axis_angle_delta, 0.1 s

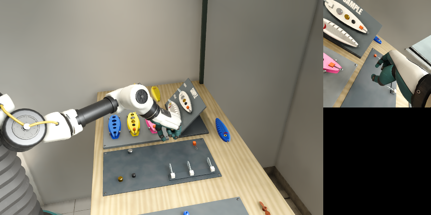R 460 -569 59, 5 3 -100, 70 -72 1, 14, tips 15 27 124, 15 67 125, 6 44 74, -10 40 66, -21 39 59. Base. Camera -148 -978 646, 69 49 -53, 56 -83 -4

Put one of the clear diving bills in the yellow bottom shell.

position: -2.8 -4.9 0.0; rotation: 0.83 -0.50 0.24 1.9; gripper: 1.4; thumb: 0.0 0.0 0.0; index: -0.1 0.0 0.0; middle: 0.0 0.0 0.0; ring: 0.0 0.0 0.0; little: 0.1 0.0 -0.1
base: 0.0 0.0 0.0
